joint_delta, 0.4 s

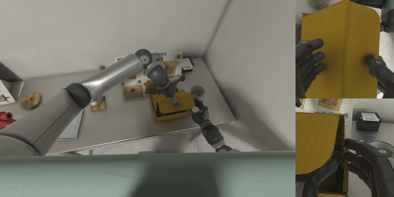R joints -16 51 -44 105 37 0 122, 485 -269 943, 95 22 -22, 25 -96 11, 0, tips 0 -11 145, 23 7 146, 0 6 146, -23 11 145. L joints 54 7 -65 84 -73 -25 159, 477 -160 1011, 0 -50 -87, -98 -18 10, 66, tips 0 43 145, 23 -42 147, 0 -41 147, -23 -41 147. Torso joints 905. Base. Camera 121 -3 1615, 51 -1 -86, -2 -100 0

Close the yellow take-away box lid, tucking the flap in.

R501500500499499500498500t500501499i500498499m500500499r500500500 L496504500505503497499493t500495500i500505500m500505500r500505500 B500500500
